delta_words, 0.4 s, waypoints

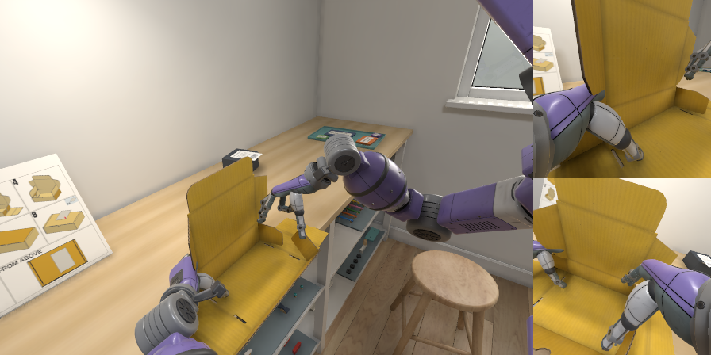R 18 408 545, -19 95 -26, -81 0 59, 96, tips 15 -12 123, 23 103 125, 6 107 125, -10 40 67. L -146 489 465, 34 76 55, 57 31 -76, 82, tips 22 1 123, 21 -96 125, 4 -96 125, -12 -96 122. Base. Camera 516, -2 45 89, 100 4 0

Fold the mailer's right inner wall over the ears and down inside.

R right 75 down 6 near 16 tipnear 14 cw 6 tipleft 15 close 17t500514501i501489500m500486500r500500500 L right 4 down 16 tipleft 1 open 11t488512497i500500500m500500500r500500500 B500500500
